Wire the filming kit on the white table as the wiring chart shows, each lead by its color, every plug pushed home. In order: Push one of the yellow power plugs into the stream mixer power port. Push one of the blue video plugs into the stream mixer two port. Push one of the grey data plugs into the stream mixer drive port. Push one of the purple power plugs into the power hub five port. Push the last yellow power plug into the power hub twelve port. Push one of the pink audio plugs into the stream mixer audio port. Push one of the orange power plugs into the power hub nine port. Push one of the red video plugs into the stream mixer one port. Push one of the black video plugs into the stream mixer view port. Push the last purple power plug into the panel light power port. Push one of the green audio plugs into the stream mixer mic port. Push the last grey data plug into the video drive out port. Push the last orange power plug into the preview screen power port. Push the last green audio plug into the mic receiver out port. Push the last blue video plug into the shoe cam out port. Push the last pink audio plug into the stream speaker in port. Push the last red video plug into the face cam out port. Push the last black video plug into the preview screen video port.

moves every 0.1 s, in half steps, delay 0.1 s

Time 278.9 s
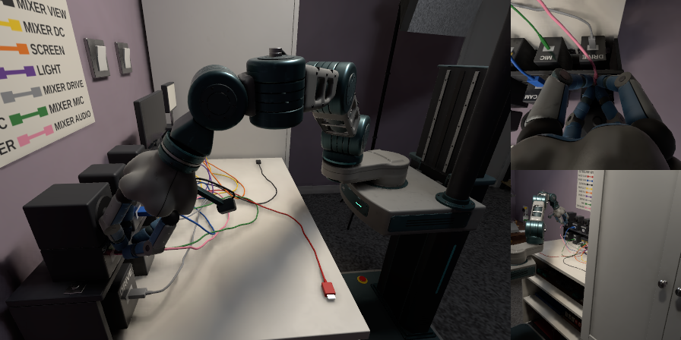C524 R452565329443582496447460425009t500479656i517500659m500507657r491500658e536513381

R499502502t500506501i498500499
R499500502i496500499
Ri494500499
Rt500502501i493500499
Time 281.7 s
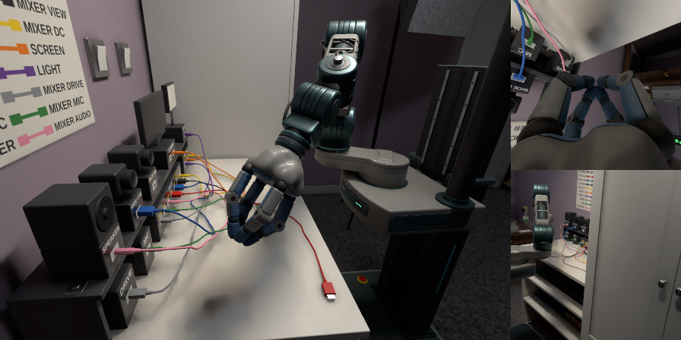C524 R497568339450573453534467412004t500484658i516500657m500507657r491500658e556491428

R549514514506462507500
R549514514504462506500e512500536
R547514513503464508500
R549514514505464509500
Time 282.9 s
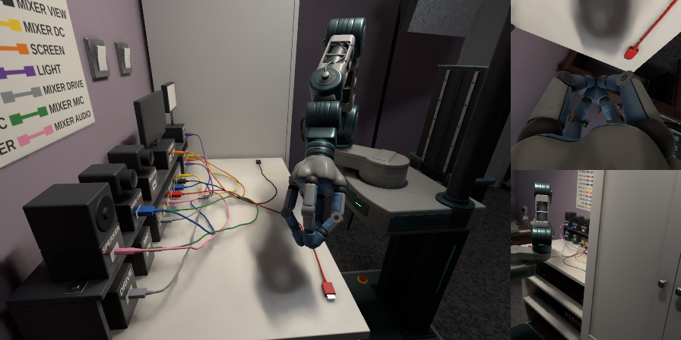C524 R529577347486572432593485465004t500484658i516500657m500507657r491500658e561488445

R548514511505464509500
R546516511504464506500
R539532503504468506500
R531546495504476506500
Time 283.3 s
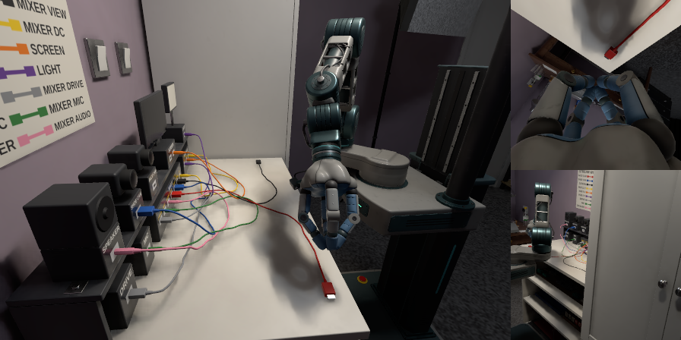C524 R539581349499573432599492490004t500484658i516500657m500507657r491500658e560488446

R519534493501486503500
hold
hold
R500500500
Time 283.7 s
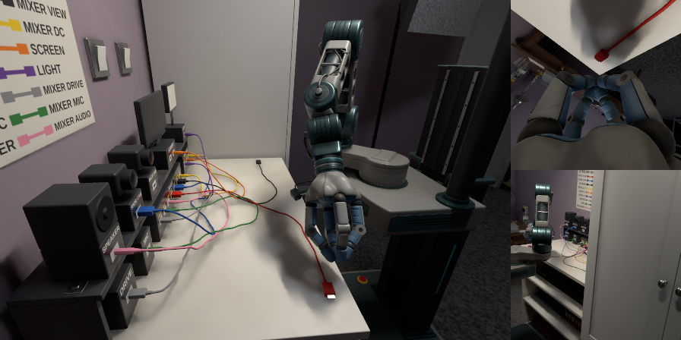C524 R542586348504574433600494499004t500484658i516500657m500507657r491500658e558490441

hold
hold
Rt500488500i489500497m500470477r532500475
Rt500483500m500503501r503500497
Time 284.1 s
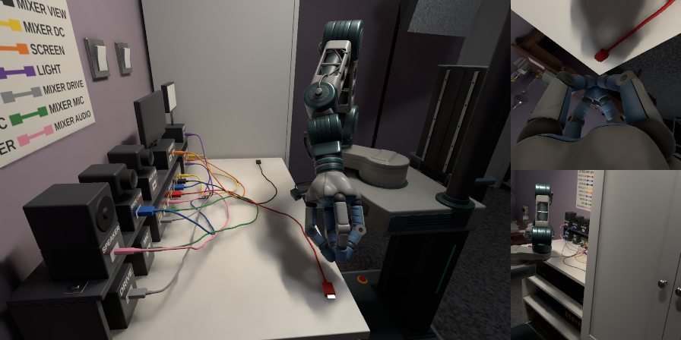C524 R543586348504574433600494499004t500484658i516500657m500507657r491500658e558490441

hold
hold
Rr505500497
hold
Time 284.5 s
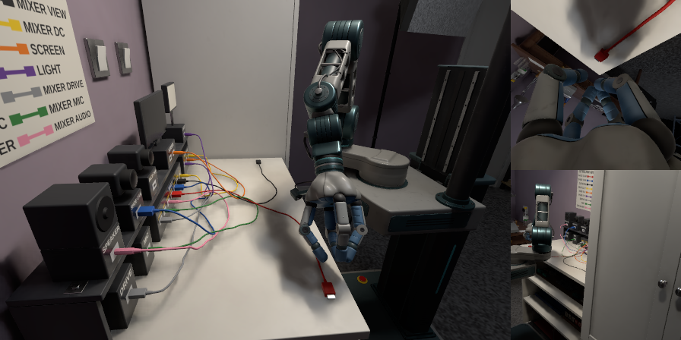C524 R543586348504574433600494499027t500467658i509500656m500513659r491500656e558490441

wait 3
R500538500
R500572500502498501500
R498564499
R499536502
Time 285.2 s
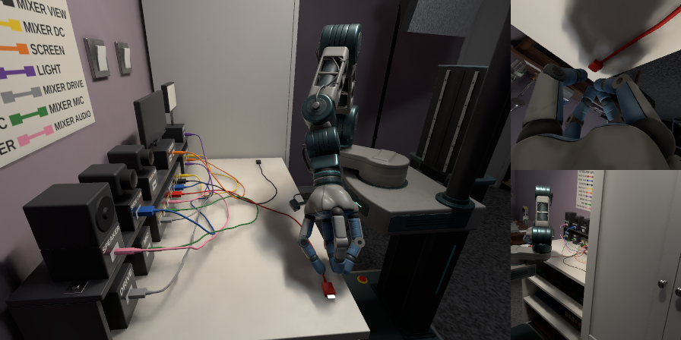C524 R542596348504575434600494500027t500467658i509500656m500513659r491500656e556492437

R501522503
R502520501
R500512500
hold
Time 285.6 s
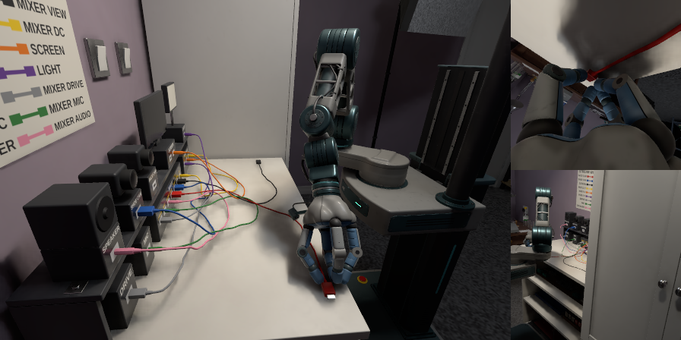C524 R542601348504575433600494500027t500467658i509500656m500513659r491500656e554495433

hold
hold
Rt500506499i498500501m500492498r503500501
hold
Rt500505500i497500501
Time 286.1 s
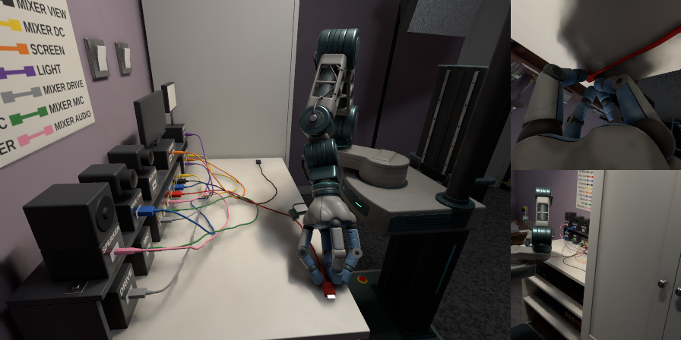C524 R542601348504575433600495500026t500468658i509500656m500513660r491500657e553495433

Rt500504500
Rt500504500
Rt500505500
Rt500504500
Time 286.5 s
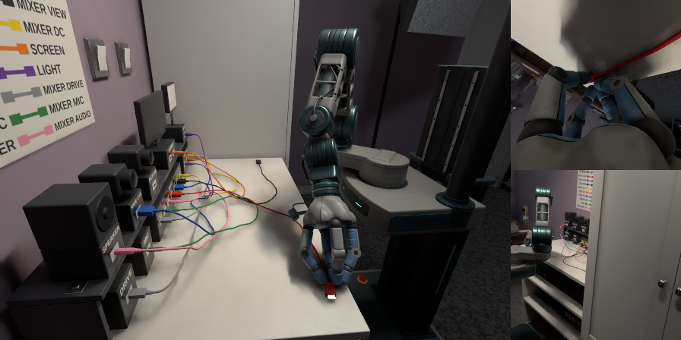C524 R542601348504575433600495500019t500475657i509500659m500513661r491500659e554495433

Rt500504498i489500494m500484492r511500494
Rt500512493i476500484m500470481r524500484
Rt500516491i471500480m500466477r529500480
Rt500515492i468500478m500463474r531500478
